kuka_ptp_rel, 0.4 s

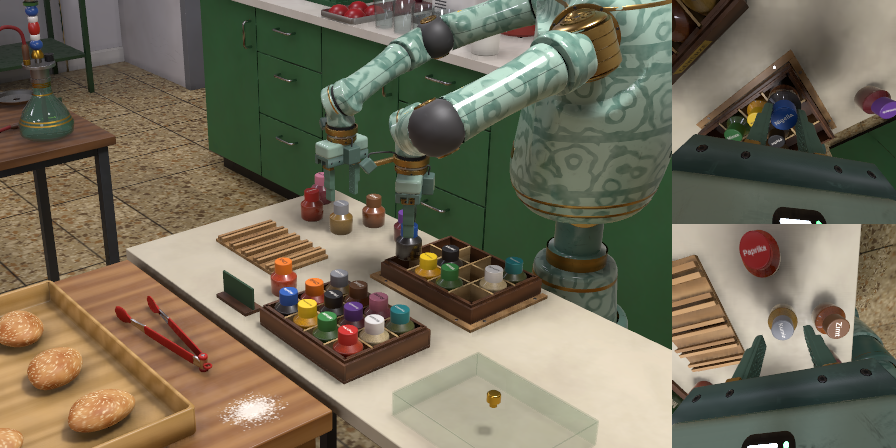R joints 73 8 -95 62 101 -87 -56, 508 -45 95, 0 0 -100, -67 -75 0, 54. L joints 73 43 -103 119 89 -88 108, 338 164 115, 0 0 -100, 0 -100 0, 32. Torso joints 425. Base. Camera 169 1928 916, 16 -90 -41, -98 -17 0

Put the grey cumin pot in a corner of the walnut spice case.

R: PTP_REL {A1 -2.77, A2 -2.27, A3 0.26, A4 -5.73, A5 -2.31, A6 2.76, A7 -3.94}
L: PTP_REL {A1 -1.44, A2 -0.36, A3 -0.23, A4 -1.23, A5 -1.75, A6 1.07, A7 -0.71}
L: GRIP(22.5)
